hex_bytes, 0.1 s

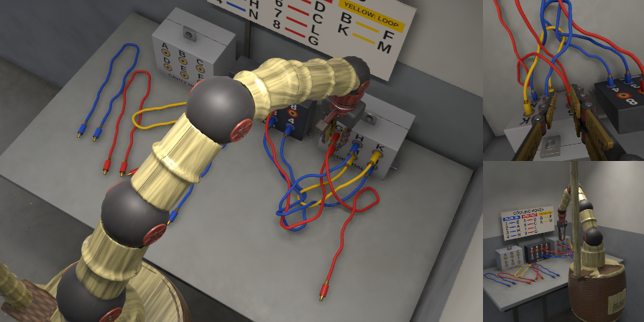R 269 1252 786, 5 100 6, -77 0 63, 26. Base. Camera 1450, 2 87 50, 100 -2 0

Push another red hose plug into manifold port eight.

89F73F7EF817811A25CD8800800800
